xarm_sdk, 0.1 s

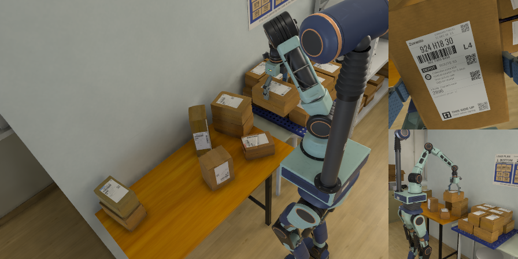R 392 -208 1059, 1 -1 -100, 0 -100 1, 135. Base. Camera -332 811 2027, 60 -41 -68, -67 -72 -16
arm.set_servo_cartesian([391.8, -208.0, 1058.6, 179.7, -0.4, -0.1])
arm.set_gripper_position(829)
base.move(0.0, 0.0, 0.0)

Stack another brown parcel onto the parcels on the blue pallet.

arm.set_servo_cartesian([391.6, -208.4, 1060.3, 179.8, -0.4, -0.1])
arm.set_gripper_position(793)
base.move(0.0, -27.4, 0.0)
